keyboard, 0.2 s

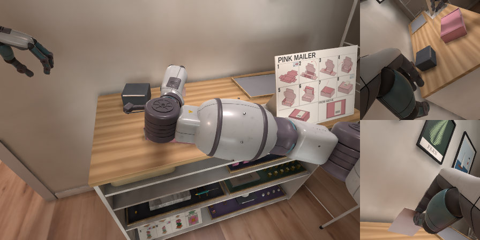R -15 320 554, 6 64 77, 29 -75 60, 0, tips 22 48 152, 25 64 154, 9 55 79. L -522 283 603, 2 99 17, -94 8 -34, 35, tips 21 -30 153, 30 -86 154, 6 -86 154. Base. Head 4 41. Camera 511, 0 66 75, 100 0 0

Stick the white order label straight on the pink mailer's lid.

R> d13 s7
